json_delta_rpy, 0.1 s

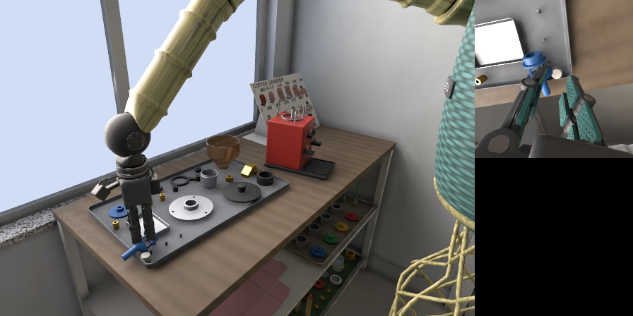R 740 181 875, 1 -3 -100, -70 72 -2, 31. Base. Camera 301 628 1327, 38 -83 -42, -91 -42 1

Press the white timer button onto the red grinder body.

{"arm": {"rotation": {"roll": -0.1, "pitch": 0.1, "yaw": -3.9}}}
